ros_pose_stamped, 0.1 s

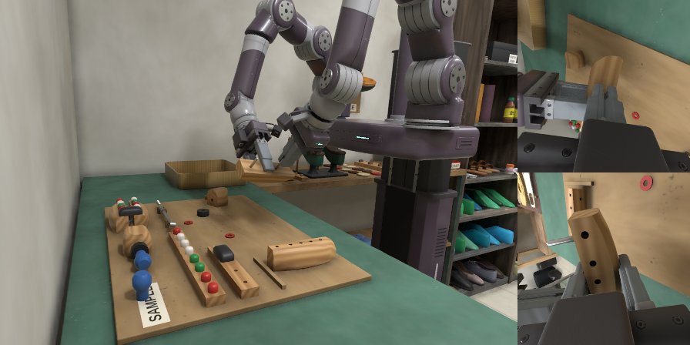R 425 38 144, 0 70 -71, 22 -70 -68, 38. L 378 69 177, 11 -65 -75, -2 76 -65, 5. Base. Camera 778 733 298, -43 -88 -19, -90 44 3
right_pose: {position: {x: 0.4250, y: 0.0380, z: 0.1441}, orientation: {x: -0.920, y: -0.101, z: -0.043, w: 0.377}}
right_gripper: {position: 0.0379}
left_pose: {position: {x: 0.3785, y: 0.0689, z: 0.1774}, orientation: {x: -0.029, y: 0.936, z: -0.348, w: 0.046}}
left_gripper: {position: 0.0046}
base: {forward: 0.0000, left: 0.0000, turn_left: 0.000}

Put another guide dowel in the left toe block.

right_pose: {position: {x: 0.4244, y: 0.0383, z: 0.1447}, orientation: {x: -0.919, y: -0.101, z: -0.043, w: 0.378}}
right_gripper: {position: 0.0286}
left_pose: {position: {x: 0.3808, y: 0.0598, z: 0.1667}, orientation: {x: -0.031, y: 0.935, z: -0.351, w: 0.052}}
left_gripper: {position: 0.0000}
base: {forward: 0.0001, left: 0.0001, turn_left: 0.000}
